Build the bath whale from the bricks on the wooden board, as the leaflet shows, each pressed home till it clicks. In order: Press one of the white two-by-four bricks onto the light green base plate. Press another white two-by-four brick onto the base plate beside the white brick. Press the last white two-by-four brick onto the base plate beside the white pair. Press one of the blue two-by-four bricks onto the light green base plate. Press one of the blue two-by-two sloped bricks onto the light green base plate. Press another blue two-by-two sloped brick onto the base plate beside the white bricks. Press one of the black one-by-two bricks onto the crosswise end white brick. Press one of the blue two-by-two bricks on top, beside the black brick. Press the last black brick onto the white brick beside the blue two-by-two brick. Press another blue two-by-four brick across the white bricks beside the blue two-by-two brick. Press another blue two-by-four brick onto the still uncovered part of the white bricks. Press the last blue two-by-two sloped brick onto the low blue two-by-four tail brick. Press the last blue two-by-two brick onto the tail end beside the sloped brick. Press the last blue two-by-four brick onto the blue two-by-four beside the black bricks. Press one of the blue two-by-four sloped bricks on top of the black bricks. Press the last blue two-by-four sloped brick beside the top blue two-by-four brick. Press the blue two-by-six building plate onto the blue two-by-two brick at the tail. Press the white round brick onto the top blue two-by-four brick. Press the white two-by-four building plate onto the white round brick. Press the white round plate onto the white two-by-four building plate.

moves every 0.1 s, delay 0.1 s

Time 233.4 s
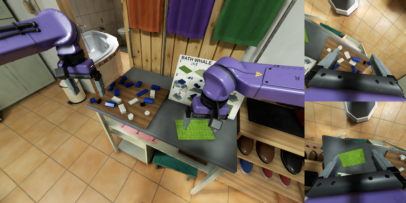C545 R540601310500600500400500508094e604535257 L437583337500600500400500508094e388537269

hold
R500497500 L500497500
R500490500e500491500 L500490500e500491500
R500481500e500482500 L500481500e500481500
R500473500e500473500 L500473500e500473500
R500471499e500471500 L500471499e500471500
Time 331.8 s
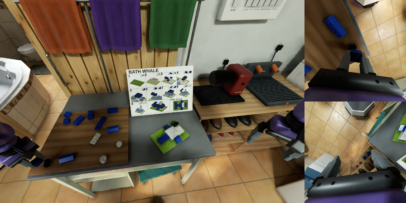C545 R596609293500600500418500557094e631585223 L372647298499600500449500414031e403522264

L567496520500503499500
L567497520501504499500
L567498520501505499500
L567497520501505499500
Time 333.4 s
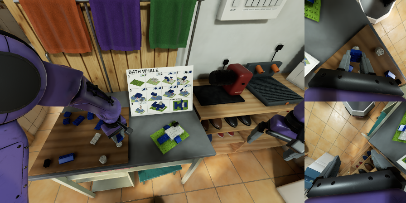C545 R596609293500600500418500557094e630585223 L458643323499600500429499429031e453521273

L568496522501507499500e508514517
L568497521501507499500e507518520
L567497521500506499500e506521522
L567496521500506499500e508524523
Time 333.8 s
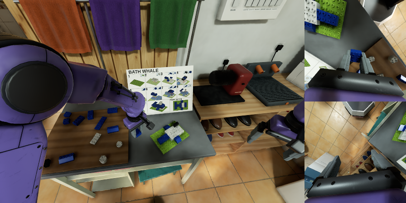C545 R596609293500600500418500557094e631585223 L484642331499600500423499436031e457528280

L567496521500505499500e509528525
L567497520501505499500e510532527
L567497520501504499500e511538528
L566498520501503499500e514544528
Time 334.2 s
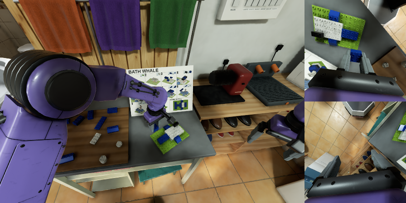C545 R596609293500600500418500557094e630585223 L503641336499600499420499440031e460535286

L565499521e519551525
L562504520500502499500e522558522
L556509518e526563517
L542516513e522558511
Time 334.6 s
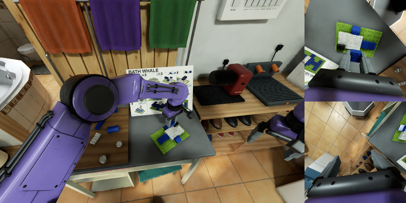C545 R596609293500600500418500557094e631585223 L524641343500600499418499443031e466550294

L527521508501501500500e516547506
L513521504e508533504
L505518502e503520502
L501512501e500513503
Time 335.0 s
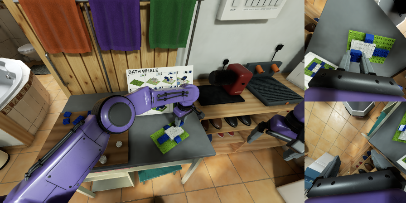C545 R596609293500600500418500557094e630585223 L536646346500600499417499444031e471567297

L500508500e498507502
L500504500
hold
hold
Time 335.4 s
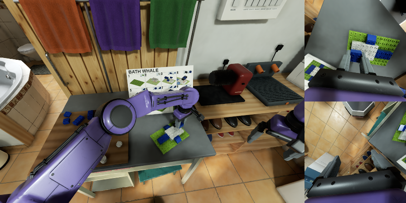C545 R596609293500600500418500557094e630585223 L536650346500600500417500444031e472571298

hold
L500503500
L500506500
L500510500
L500511500
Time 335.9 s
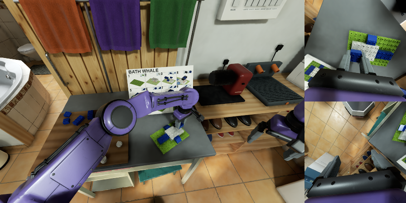C545 R596609293500600500418500557094e630585223 L536651346500600500417500444031e472572298

L499511500
L499510501
L499509501
L499509501e498508501
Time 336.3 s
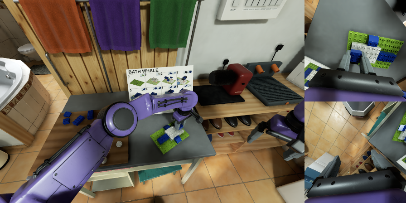C545 R596609293500600500418500557094e630585223 L536655346500600500417500444031e472574298

L499510501e497510502
L499511501e498511502
L500514500e499513501
L500516500e502512500
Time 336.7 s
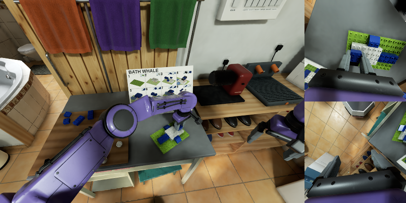C545 R596609293500600500418500557094e631585224 L536657347500600500417500444031e472576299

L500508500
L500502500
L500501500
hold
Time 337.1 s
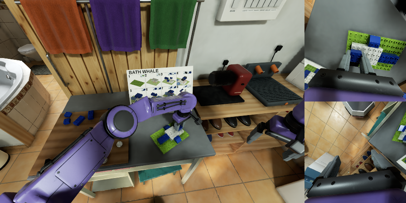C545 R596609293500600500418500557094e631585224 L536657347500600500417500444031e472578299

hold
hold
L499500499500500500510
hold
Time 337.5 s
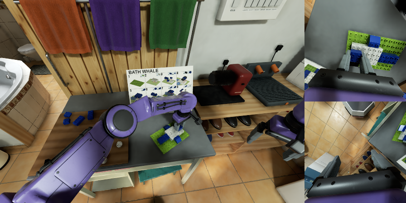C545 R596609293500600500418500557094e630585223 L536657347500600500417500444035e472577299

hold
hold
L500495500
L500487500
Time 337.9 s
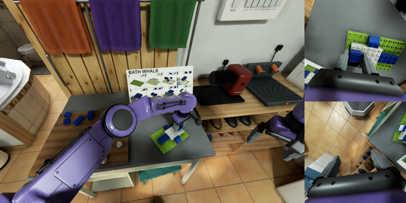C545 R596609293500600500418500557094e630585223 L536657346500600500417500444041e471577299

L497478500500499500500
L491472498
L479472494500498500500
L463476489500497500500e459458509
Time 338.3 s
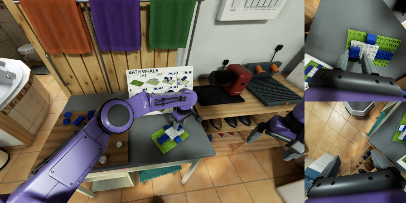C545 R596609293500600500418500557094e630585223 L534651346500600500417500444041e470572299

L448483485499495500504e447456508
L439490482499493500500e441458505
L434494480499491500500e442460500
L433497479499489500500e443464495
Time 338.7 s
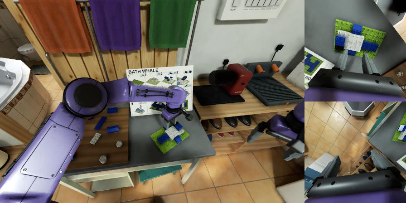C545 R596609293500600500418500557094e631585223 L519645342500600501421500439045e455558302

L432499479499487500500e446468491
L432499479499485500500e448472488
L432500480499483501500e450474484
L432499480499481501500e451476481
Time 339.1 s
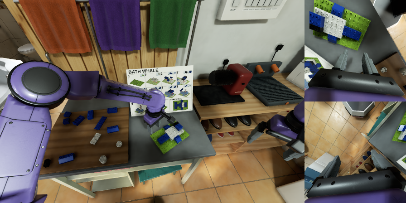C545 R596609293500600500418500557094e630585223 L497644336501600500430501428045e437546300

L432500480499480501500e453478478
L432499480499479500500e455480476
L432500480500478500500e455482473
L432500480500478501500e455484470
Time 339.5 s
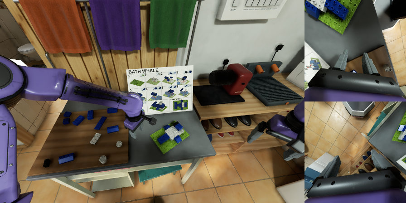C545 R596609293500600500418500557094e631585223 L475644329501600500448500414045e421539293

L432500479500478501500e456487468
L431499480499478501500e458489465
L431499480499478501500e459491463
L432499480499478501500e461494461
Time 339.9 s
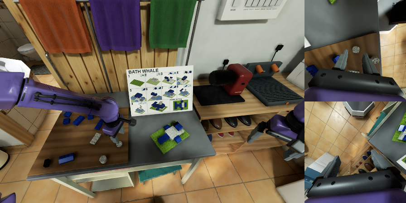C545 R596609293500600500418500557094e631585223 L450643323500600500474501404045e403533280

L432500480499478501500e462495458
L432500480500478501500e466497456
L432500480500478501500e469498455
L432500479499479501500e480494457
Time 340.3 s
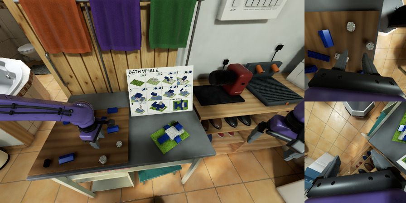C545 R596609293500600500418500557094e631585223 L428643316501600501498501400045e390532266

L433501479499481500500e506479467
L432500479499483501500e532466481
L431499481500484501500e544463491
L430497482500486502500e538473497
